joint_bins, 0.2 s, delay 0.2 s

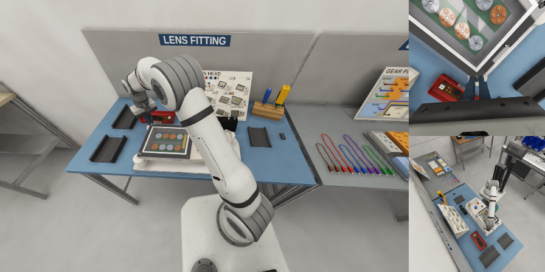R joints -35 37 82 0 61 2, 562 358 113, 1 1 -100, -56 83 0, 8. Torso joints 480. Base. Head -8 51. Camera -1 139 641, 62 -9 -78, -14 -99 0

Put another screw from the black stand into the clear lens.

128 129 128 128 127 128 0 128 128 128 128 128 128
